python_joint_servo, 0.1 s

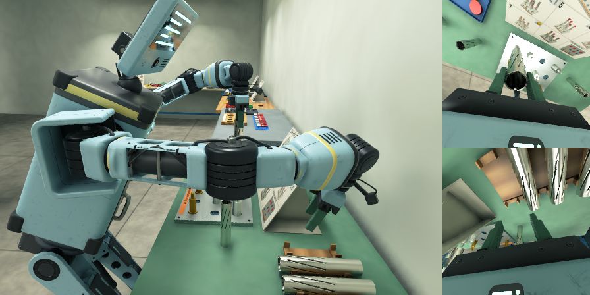R joints 118 33 -96 56 -64 98 -136, 587 -267 155, -29 26 -92, -37 -92 -14, 57. L joints 139 46 -95 101 109 -100 58, 482 238 294, 0 1 -100, 3 -100 -1, 40. Torso joints 427. Base. Camera 278 -885 542, 11 95 -29, 99 -11 2
right.servo_j([2.059, 0.582, -1.679, 0.977, -1.124, 1.711, -2.380])
right.gripper.move(0.057)
left.servo_j([2.429, 0.799, -1.658, 1.761, 1.901, -1.741, 1.005])
left.gripper.move(0.040)
torso.move(0.427)
base.move(0.000, 0.000, 0.000)

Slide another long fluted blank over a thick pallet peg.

right.servo_j([2.088, 0.623, -1.751, 1.073, -1.214, 1.597, -2.421])
left.servo_j([2.429, 0.798, -1.658, 1.760, 1.902, -1.742, 1.005])
left.gripper.move(0.001)
